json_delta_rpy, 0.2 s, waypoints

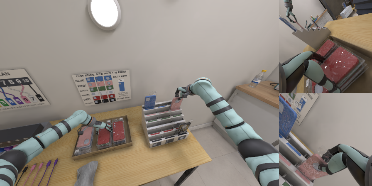R 641 -199 280, 14 5 -99, 94 32 15, 7, tips 13 28 104, 20 47 105, 5 47 105. L 467 307 62, 0 -3 -100, -32 95 -3, 81, tips 13 11 103, 18 -89 104, 3 -89 105. Base. Head 6 32. Camera 109 11 675, 82 9 -57, 11 -99 0

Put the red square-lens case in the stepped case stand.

{"right": {"position": {"x": 0.9, "y": -0.5, "z": -3.7}, "rotation": {"roll": 0.6, "pitch": 0.0, "yaw": 0.1}, "grip": 0.00, "thumb": {"thumb_x": 0.0, "thumb_y": 1.0, "thumb_z": -0.5}, "index": {"index_x": 0.0, "index_y": -0.5, "index_z": -0.5}, "middle": {"middle_x": 0.0, "middle_y": 0.1, "middle_z": -0.5}}, "left": {"position": {"x": 0.4, "y": 0.3, "z": 0.5}, "rotation": {"roll": 0.1, "pitch": -0.4, "yaw": -0.5}, "grip": 0.88, "thumb": {"thumb_x": 0.0, "thumb_y": -9.8, "thumb_z": 1.6}, "index": {"index_x": 0.0, "index_y": 9.8, "index_z": 1.1}, "middle": {"middle_x": 0.0, "middle_y": 10.3, "middle_z": 0.0}}, "base": {"forward": 0.1, "left": 0.0, "turn_left": -0.1}, "head": {"pan": 0.0, "tilt": 0.1}}
